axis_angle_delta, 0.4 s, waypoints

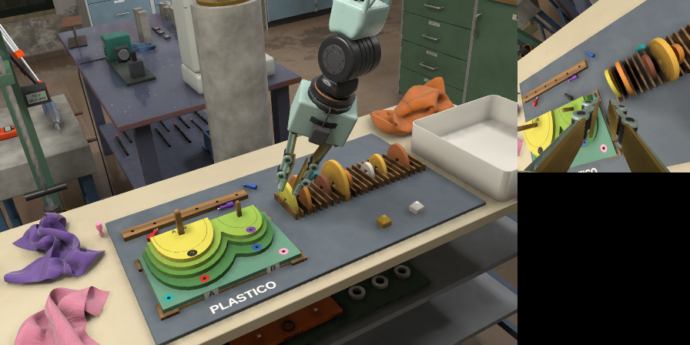R 740 278 128, 41 6 -91, -74 -56 -37, 20. Camera 116 1029 751, 59 -62 -52, -75 -65 -9

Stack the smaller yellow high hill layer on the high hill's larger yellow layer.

position: -0.4 -11.4 1.1; rotation: -0.21 0.57 0.79 26.9
